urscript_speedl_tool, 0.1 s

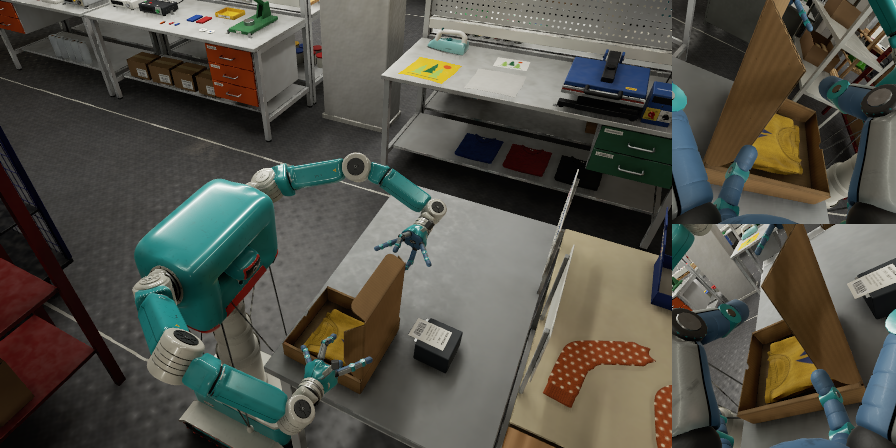R -28 1057 711, 41 19 89, 16 95 -28, 70, tips 0 -42 123, 96 0 108, 0 42 123, -92 0 112. L 166 1058 1035, -58 20 -79, -32 -95 0, 70, tips 0 42 123, 96 0 108, 0 -42 123, -96 0 108. Base. Camera 2131, -2 66 75, 100 3 0

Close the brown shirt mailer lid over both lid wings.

speedl(in_tool([0.045, -0.037, 0.033, 0.01, 0.00, 0.15]), a=5) # right
rq_move(113) # right
set_thumb([0.000, 0.000, 0.000]) # right
set_index([0.000, 0.000, 0.000]) # right
set_middle([0.000, 0.000, 0.000]) # right
set_ring([0.000, 0.000, 0.000]) # right
speedl(in_tool([0.041, 0.037, 0.032, -0.02, 0.05, -0.21]), a=5) # left
rq_move(112) # left
set_thumb([0.000, 0.000, 0.000]) # left
set_index([0.000, 0.000, 0.000]) # left
set_middle([0.000, 0.000, 0.000]) # left
set_ring([0.000, 0.000, 0.000]) # left
set_base([0.000, 0.000, 0.00])
